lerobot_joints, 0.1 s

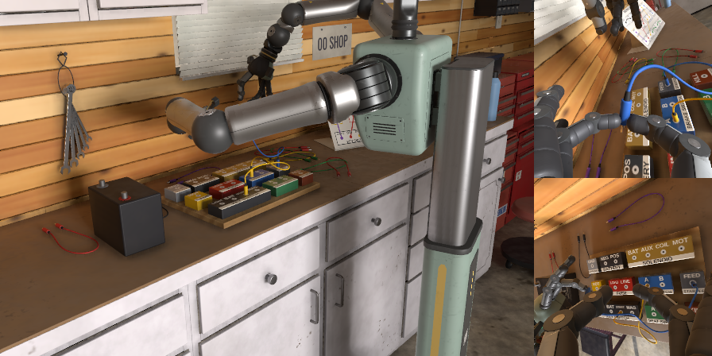R joints 127 41 -117 105 -53 13 -87, 620 -135 309, 38 31 -87, -32 -84 -44, 23, tips 0 -22 145, 23 101 131, 0 19 147, -23 100 131. L joints 71 40 -76 83 -34 33 115, 640 -1 235, 9 -94 -32, -85 9 -51, 5, tips 0 13 129, 23 -77 146, 0 -10 131, -23 -77 146. Torso joints 828. Base. Camera -343 1382 658, 48 -81 -33, -87 -50 -2
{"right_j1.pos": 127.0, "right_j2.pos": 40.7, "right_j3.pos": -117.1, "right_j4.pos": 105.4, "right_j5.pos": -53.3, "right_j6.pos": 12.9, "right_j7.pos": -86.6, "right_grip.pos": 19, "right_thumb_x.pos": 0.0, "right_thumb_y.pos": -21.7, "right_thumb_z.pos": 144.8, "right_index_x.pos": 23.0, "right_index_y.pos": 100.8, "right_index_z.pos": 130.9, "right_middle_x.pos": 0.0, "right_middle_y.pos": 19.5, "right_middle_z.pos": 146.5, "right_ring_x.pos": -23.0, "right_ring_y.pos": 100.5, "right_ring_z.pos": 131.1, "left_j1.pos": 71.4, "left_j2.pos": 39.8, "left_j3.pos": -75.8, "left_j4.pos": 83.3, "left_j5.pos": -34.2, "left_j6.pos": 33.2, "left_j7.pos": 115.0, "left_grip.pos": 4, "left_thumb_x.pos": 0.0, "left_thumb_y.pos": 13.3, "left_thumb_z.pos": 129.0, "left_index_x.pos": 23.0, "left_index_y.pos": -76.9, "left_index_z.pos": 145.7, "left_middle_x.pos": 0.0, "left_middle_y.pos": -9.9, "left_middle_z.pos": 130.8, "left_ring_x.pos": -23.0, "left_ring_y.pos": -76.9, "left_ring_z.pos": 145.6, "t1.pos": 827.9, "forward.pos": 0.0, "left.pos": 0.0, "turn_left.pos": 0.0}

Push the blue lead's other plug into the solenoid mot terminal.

{"right_j1.pos": 125.4, "right_j2.pos": 37.5, "right_j3.pos": -116.3, "right_j4.pos": 105.3, "right_j5.pos": -45.6, "right_j6.pos": 7.4, "right_j7.pos": -96.8, "right_grip.pos": 19, "right_thumb_x.pos": 0.0, "right_thumb_y.pos": -21.8, "right_thumb_z.pos": 144.7, "right_index_x.pos": 23.0, "right_index_y.pos": 102.5, "right_index_z.pos": 129.3, "right_middle_x.pos": 0.0, "right_middle_y.pos": 19.4, "right_middle_z.pos": 146.3, "right_ring_x.pos": -23.0, "right_ring_y.pos": 103.2, "right_ring_z.pos": 128.5, "left_j1.pos": 71.4, "left_j2.pos": 39.8, "left_j3.pos": -75.8, "left_j4.pos": 83.3, "left_j5.pos": -34.2, "left_j6.pos": 33.2, "left_j7.pos": 115.0, "left_grip.pos": 0, "left_thumb_x.pos": 0.0, "left_thumb_y.pos": 8.8, "left_thumb_z.pos": 126.8, "left_index_x.pos": 23.0, "left_index_y.pos": -76.8, "left_index_z.pos": 145.8, "left_middle_x.pos": 0.0, "left_middle_y.pos": -2.3, "left_middle_z.pos": 126.6, "left_ring_x.pos": -23.0, "left_ring_y.pos": -76.8, "left_ring_z.pos": 145.7, "t1.pos": 828.2, "forward.pos": 0.0, "left.pos": 0.0, "turn_left.pos": 0.0}
